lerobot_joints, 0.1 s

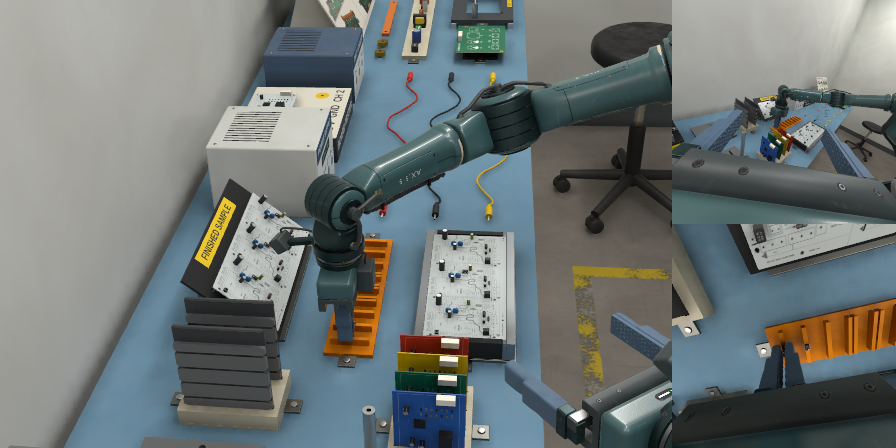R joints 71 7 -74 52 -113 89 48, 572 -54 34, -2 0 -100, -8 -100 0, 5. L joints -3 33 52 124 -61 87 -37, 335 330 320, 55 -83 -7, -83 -55 0, 110. Torso joints 381. Base. Camera 467 989 881, 9 -84 -54, -100 -7 -5
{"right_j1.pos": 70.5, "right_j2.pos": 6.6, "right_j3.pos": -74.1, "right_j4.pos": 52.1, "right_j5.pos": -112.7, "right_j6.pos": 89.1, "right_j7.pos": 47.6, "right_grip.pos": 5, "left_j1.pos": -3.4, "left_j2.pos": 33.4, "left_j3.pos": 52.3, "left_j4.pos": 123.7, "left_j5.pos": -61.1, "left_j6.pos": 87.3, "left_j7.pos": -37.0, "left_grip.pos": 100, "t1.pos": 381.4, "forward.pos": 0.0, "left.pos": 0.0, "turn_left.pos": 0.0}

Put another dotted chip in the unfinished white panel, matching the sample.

{"right_j1.pos": 71.3, "right_j2.pos": 9.5, "right_j3.pos": -73.5, "right_j4.pos": 58.5, "right_j5.pos": -111.8, "right_j6.pos": 91.9, "right_j7.pos": 50.6, "right_grip.pos": 0, "left_j1.pos": -3.4, "left_j2.pos": 33.4, "left_j3.pos": 52.3, "left_j4.pos": 123.7, "left_j5.pos": -61.1, "left_j6.pos": 87.3, "left_j7.pos": -37.0, "left_grip.pos": 100, "t1.pos": 381.5, "forward.pos": 0.0, "left.pos": 0.0, "turn_left.pos": 0.0}
